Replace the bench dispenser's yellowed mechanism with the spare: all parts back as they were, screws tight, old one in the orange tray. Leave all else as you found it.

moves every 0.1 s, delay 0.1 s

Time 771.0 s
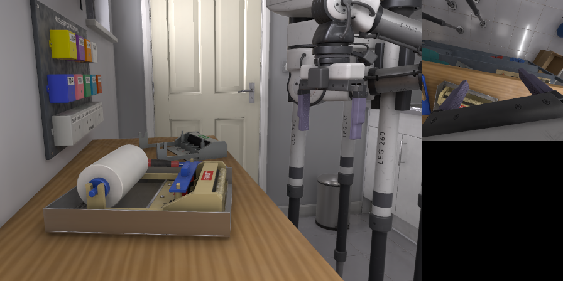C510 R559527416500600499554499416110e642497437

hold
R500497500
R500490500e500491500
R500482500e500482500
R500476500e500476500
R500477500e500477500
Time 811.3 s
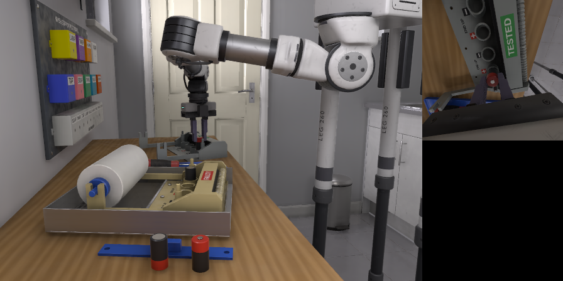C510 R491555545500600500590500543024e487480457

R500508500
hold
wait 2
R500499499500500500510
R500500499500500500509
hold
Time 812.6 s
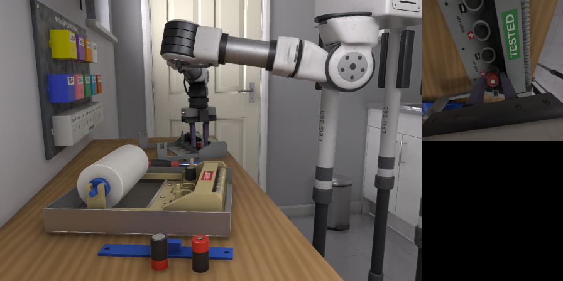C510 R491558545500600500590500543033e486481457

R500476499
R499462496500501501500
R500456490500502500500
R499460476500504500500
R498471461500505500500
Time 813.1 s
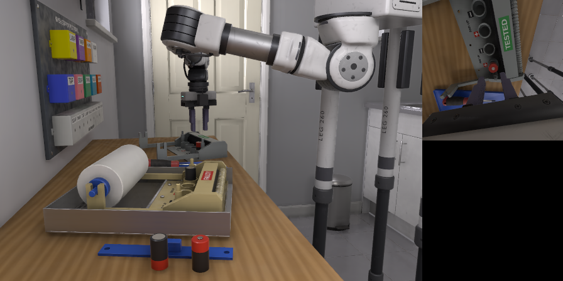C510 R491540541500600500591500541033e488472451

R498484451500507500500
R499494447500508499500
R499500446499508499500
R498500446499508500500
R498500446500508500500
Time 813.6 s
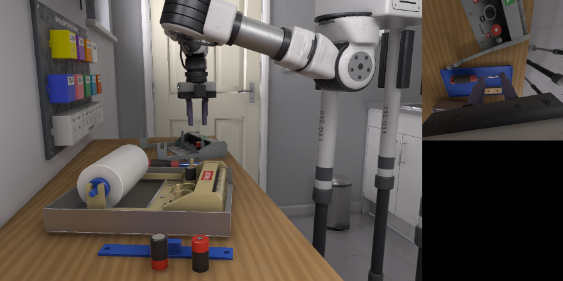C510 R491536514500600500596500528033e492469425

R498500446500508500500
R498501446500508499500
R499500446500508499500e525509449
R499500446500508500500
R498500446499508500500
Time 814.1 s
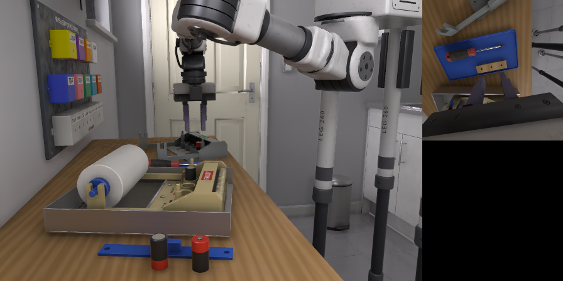C510 R490536486500600501599500514033e505472397

R498500446499508500500
R498500446500508500500
R498501446500508500500
R498502447500508500500
R498508451499507500500
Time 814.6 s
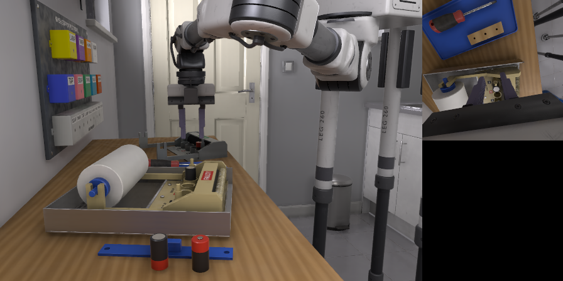C510 R490537459500600501600500500033e526476376

R499515457499506500500
R499522471500504500500
R499523486500502500500
R500516496
hold
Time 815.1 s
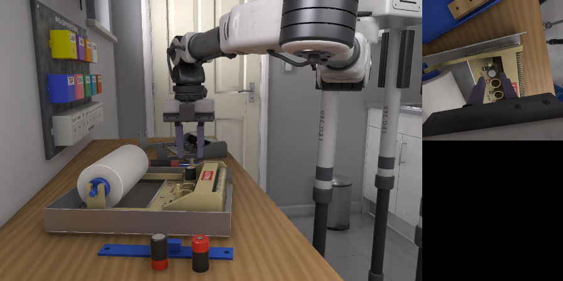C510 R490546446500600500600500493033e536482369

hold
hold
R499506501
R499511501
R499514501
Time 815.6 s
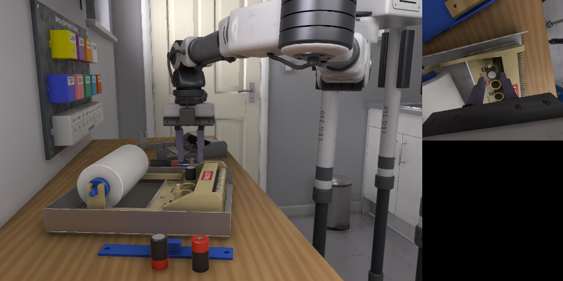C510 R489548446500600500600500494033e536483369

R500513500
R500513500
R500512500
R500508500
hold
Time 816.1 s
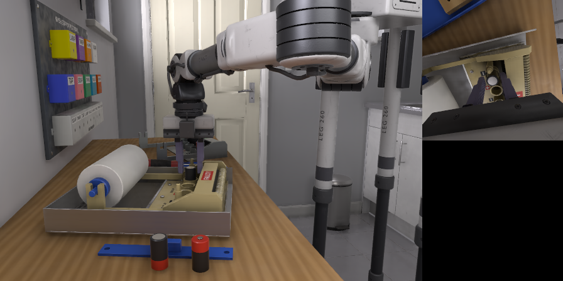C510 R489554446500600500600500494033e535486369

hold
hold
R500500500500500500493
hold
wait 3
R500500500500500500493
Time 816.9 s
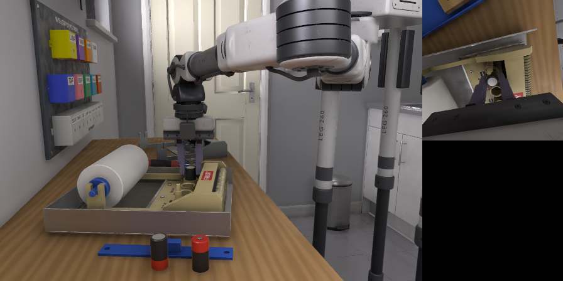C510 R489554446500600500600500494026e535486369

hold
hold
hold
R500500500500500500493
R500500500500500500504
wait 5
R500491500
R500482500
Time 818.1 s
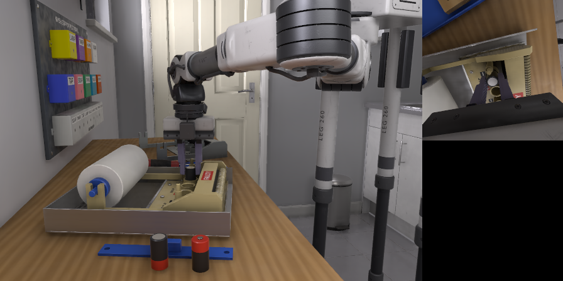C510 R489553446500600500600500494024e535485369

R500477500
R500476500
R499476500
R499475500
R500471501
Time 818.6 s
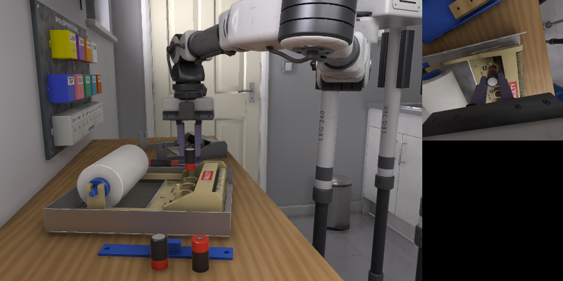C510 R489541446500600500600500494024e536479369

R500466504
R498471522500498500500
R496481541500496500500
R495491554500494500500
R495497557500493500500e453490539
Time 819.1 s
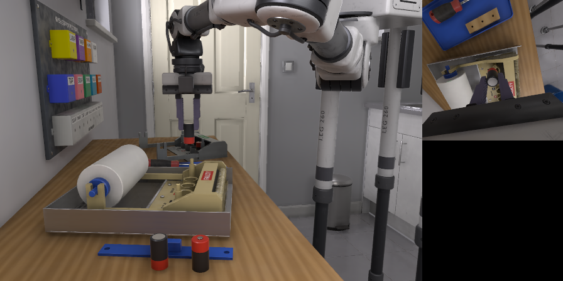C510 R488529460500600500600500499024e525470378

R495500557500493500500
R495500557500494500500
R495500558500494500500
R496500558500493500500
R495500558501493500500
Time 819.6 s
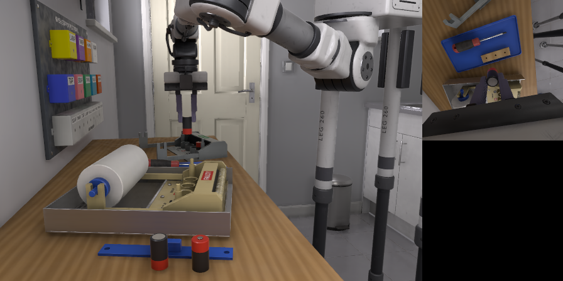C510 R485529490500600499599500511024e504466402

R495500557501494500500
R495500557500494500500
R495499557500494501500
R495500558500493501500
R495500558501493501500
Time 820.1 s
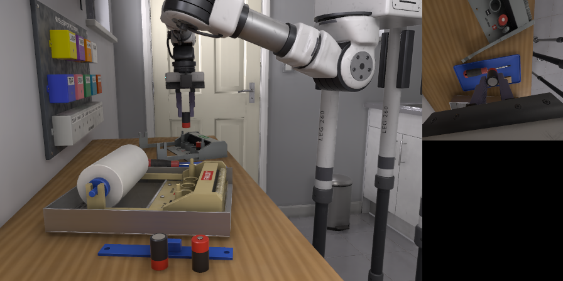C510 R482529519500600499598500522024e492465430

R495500558501494500500
R494500557500494500500
R494500557500494500500
R494500558500494501500
R495500558501493501500
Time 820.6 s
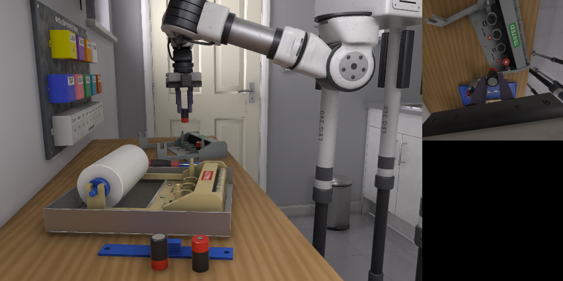C510 R479529549501600499594500533024e490467460

R495502557501493501500
R494509554501494501500
R494517550500495501500
R496529537500496500500
R497538523
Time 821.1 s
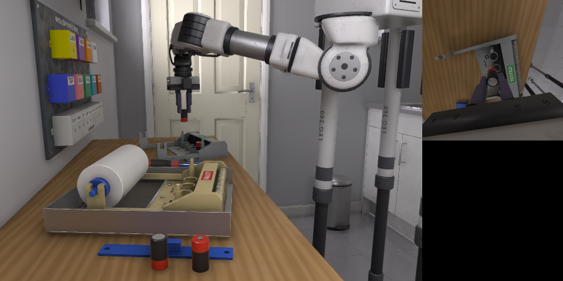C510 R477535575500600499591500542024e496475487

R497540509
R498533503
R500519500
R500507499
hold
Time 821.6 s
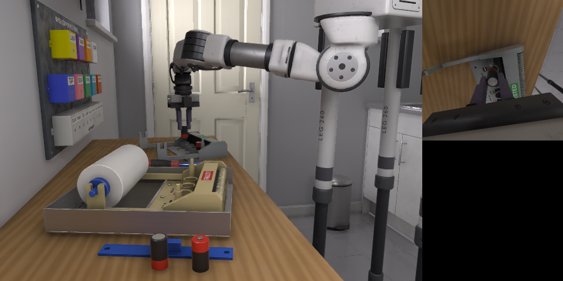C510 R476549577500600500590500543024e496482490

R500500499500499500500
hold
hold
R501506499
R502513498
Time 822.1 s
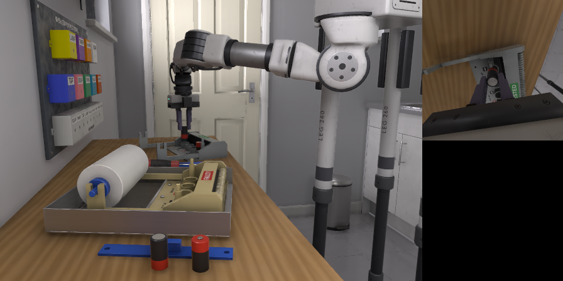C510 R476549577500600500590500544024e495482489

R502517498
R501516499
R500514500
R500514500
R500509500
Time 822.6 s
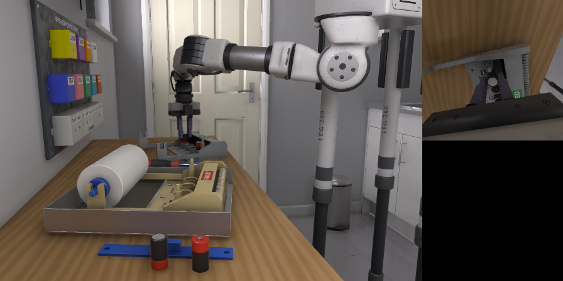C510 R476557577500600500590500544024e495486489

hold
hold
R500500499500500500510
R500500499500500500509
hold
hold
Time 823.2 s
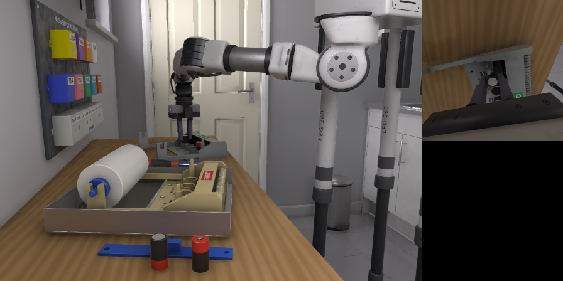C510 R476558576500600500590500544032e495487489

R500499500
R500493501
R500486501
R500481500
R500483500
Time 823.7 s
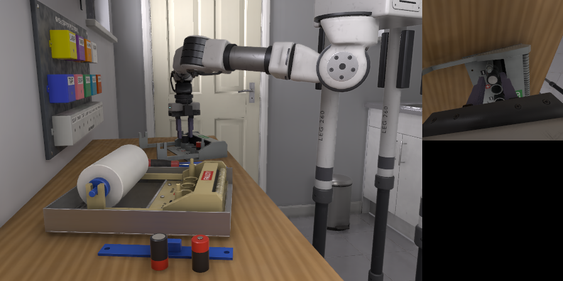C510 R476554577500600500590500544033e495484489

R500489500
hold
hold
hold
R500488500500500500540
R499474499500500500540
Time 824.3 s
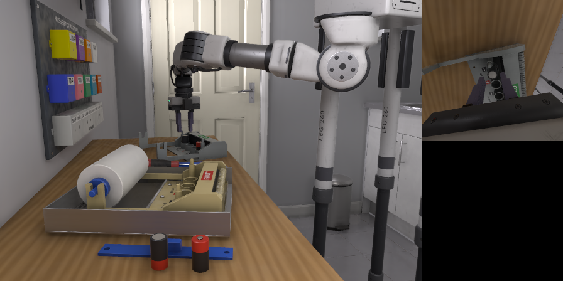C510 R476550576500600500590500544033e495482489

R498460493500501500540
R496455483500502500540
R494463468500503500540
R491476455500505500540
R490489447500505500540
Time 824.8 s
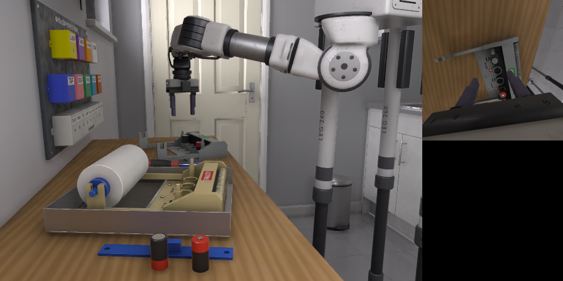C510 R475532567500600500591500541073e492472476

R489496444500506500500
R489500444500506499500
R489500444499506499500
R489500444499505499500
R489500444500505500500
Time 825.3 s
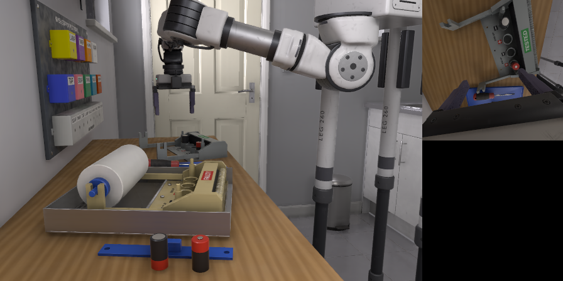C510 R470530539500600500595500531110e489468448

R489500444500506500500
R489500444500506500500
R489500444499506499500
R489501444499505499500
R490500444500505500500
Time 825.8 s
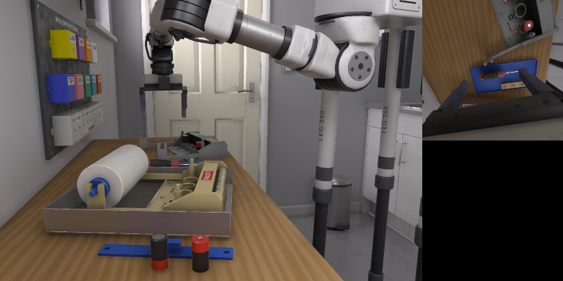C510 R465530510500600500598500521110e493468422

R490500444500506500500
R489500444500506500500
R489500445500506500500
R489500445500505500500
R489500444499505500500
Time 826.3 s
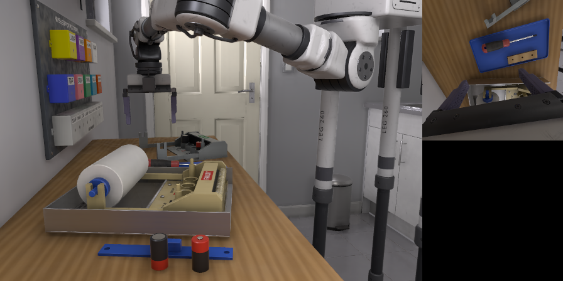C510 R460530482500600501599500511110e504469400

R489500444499506500500
R489500444500506500500
R488500445500505500500
R488500444500505500500
R489501445499506500500
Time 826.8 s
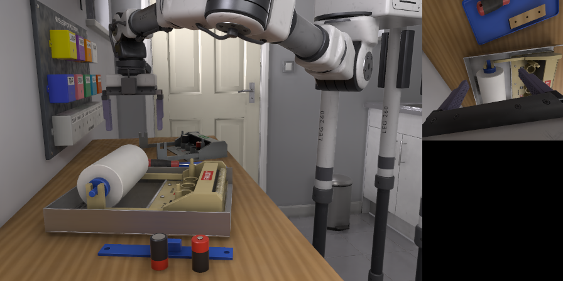C510 R454530453500600500600500501110e516472385

R490503447499506500500
R492507458500504500500
R494510471500503500500
R497508486
R499504495
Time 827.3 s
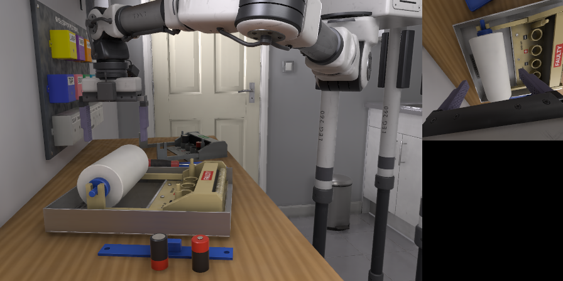C510 R451533431500600500600500493110e524476378

hold
hold
R501508501500500500491
R502517502
R501526502
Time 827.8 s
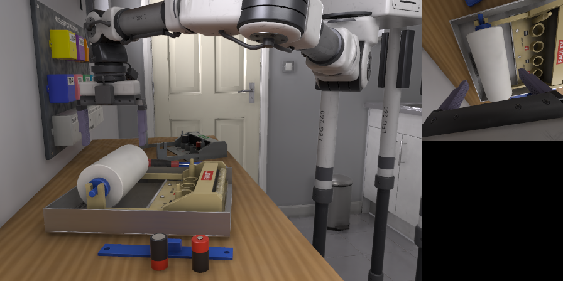C510 R451536431500600500600500493108e523477377

R501530501
R500532501
R500531500
R500526500
R501520500
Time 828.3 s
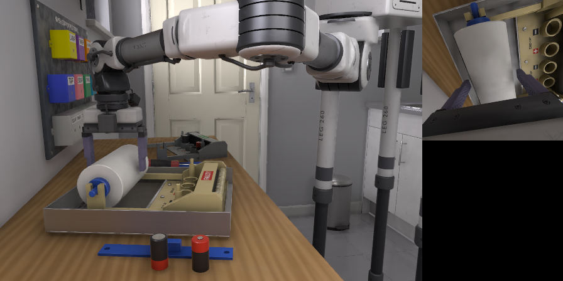C510 R451551431500600500600500493101e522484377

R500510501
hold
hold
hold
R500500499500500500497
hold
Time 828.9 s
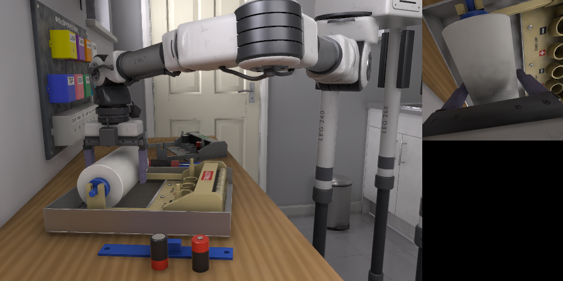C510 R451554431500600500600500493101e522486377

hold
hold
R500500500500500500497
hold
R500500500500500500497
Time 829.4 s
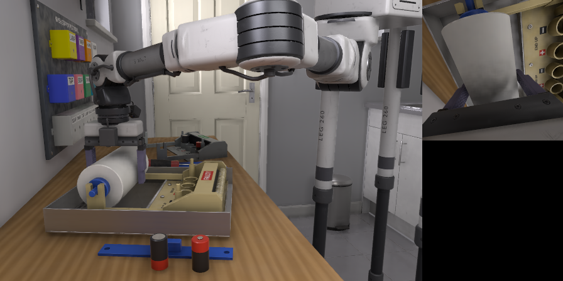C510 R451555431500600500600500493095e522486377

hold
R500500500500500500497
hold
R500500500500500500497
hold
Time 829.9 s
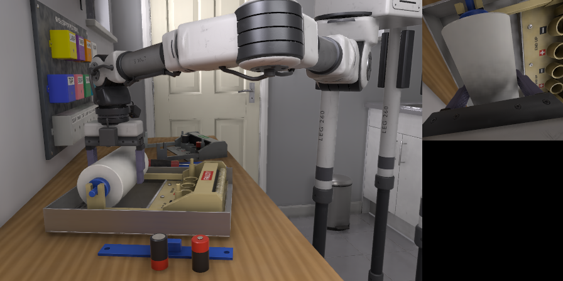C510 R451554431500600500600500493088e522486377

hold
R501500500500500500497
hold
hold
R500500500500500500497
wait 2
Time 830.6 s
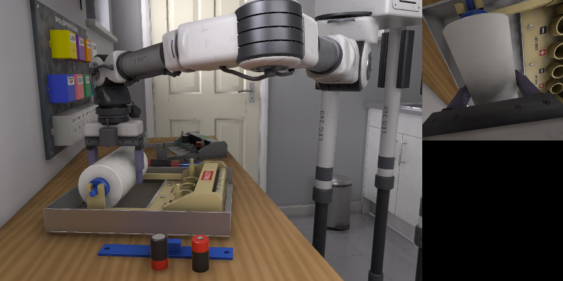C510 R451554431500600500600500493084e522486377

R500492500
R500483500
R500476500500500500497
R500473501
R500465504500499500500
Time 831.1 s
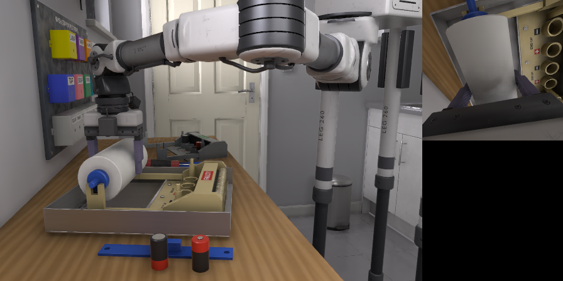C510 R451547431500600500600500493083e523482377

R500460510500498500500
R500467528500496500500
R501481545500494500500
R501492557500493500500
R501498558500493500500
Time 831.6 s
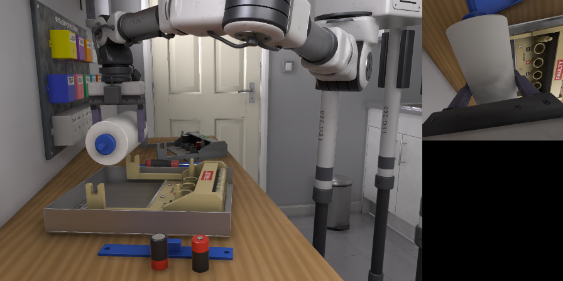C510 R451534448500600500600500501083e516474384

R501499558500493500500
R501499557500493500500
R500499558500492500500
R500499558500492500500
R501499557500493500500
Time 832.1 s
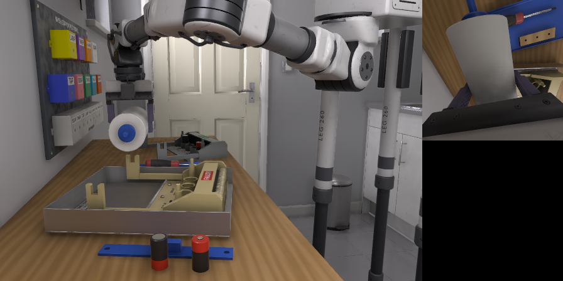C510 R451534477500600500599500515083e501472403

R501499557500493500500
R501499557500493500500
R501499558500492500500
R501499558500492500500
R500499558500493501500
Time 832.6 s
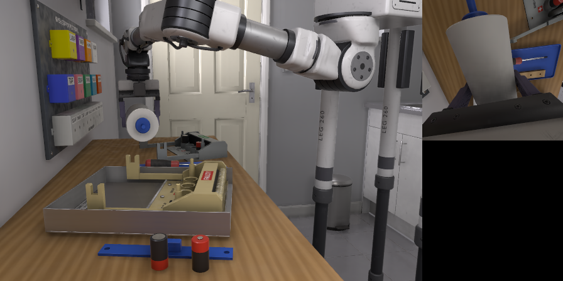C510 R451534507501600500596500528083e491472427

R500499557500493501500
R501499557501493500500
R501502557501493500500
R500508554500493501500
R500521544500494501500
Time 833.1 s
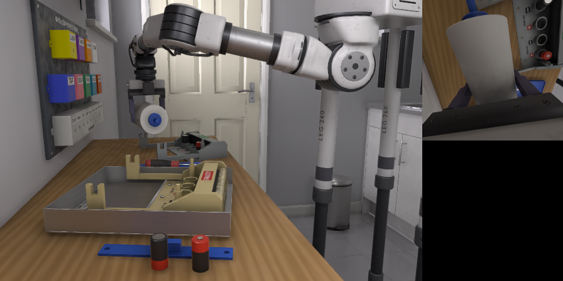C510 R450535536500600500592500540083e487475454

R500531531500496500500
R500535516501498500500
R500530506
R500518500
R500506499
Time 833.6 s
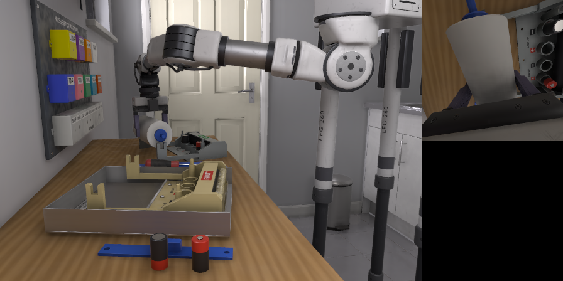C510 R450550545500600500590500544083e487483463

hold
hold
R500505500
R499511501
R499514501
R500512500
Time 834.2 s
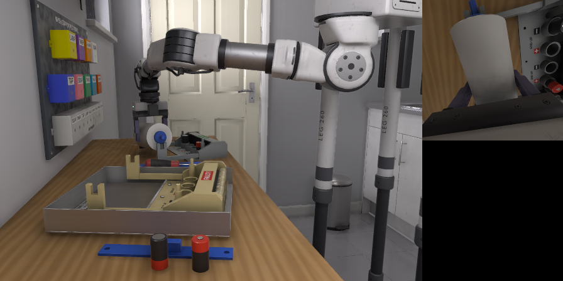C510 R450554545500600500590500543083e487485463

R500511499
R500510499
R500506500
R500504500
hold
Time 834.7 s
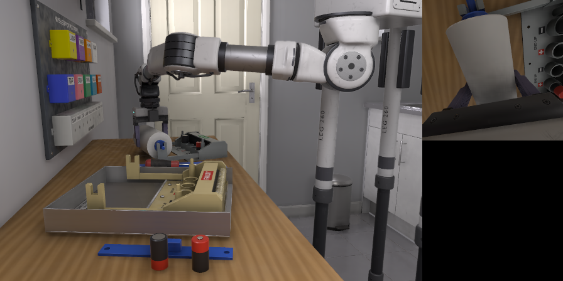C510 R450557545500600501590500543083e486487463

hold
R500504500499500500515
hold
hold
hold
hold
